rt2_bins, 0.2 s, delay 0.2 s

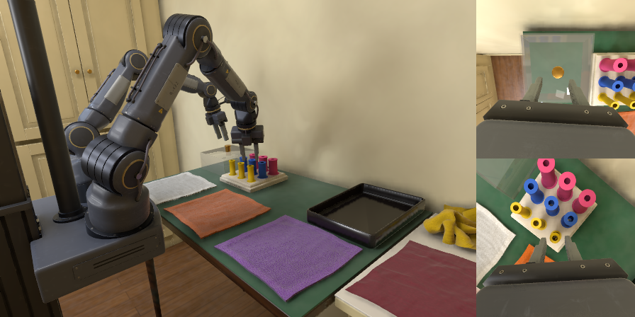R 561 -56 127, 24 23 -94, 69 -73 0, 36. L 645 240 152, 26 -2 -97, -9 -100 0, 53. Base. Camera -96 -868 412, 57 77 -27, 79 -61 -7

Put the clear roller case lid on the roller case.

0 110 103 130 126 130 111 161 133 127 122 128 128 128 132 128 128 128
